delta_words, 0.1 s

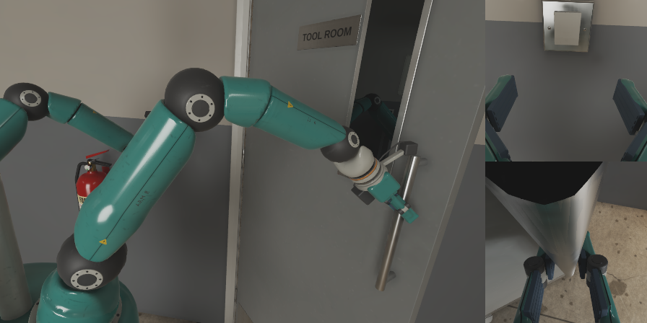R 371 260 509, 76 64 9, 11 0 -99, 21. L -305 228 1041, 14 -1 99, 99 0 -14, 96. Camera 1400, 2 30 95, 100 -5 0

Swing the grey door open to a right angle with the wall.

R right 0 tipaway 0 close 21 L up 2 near 1
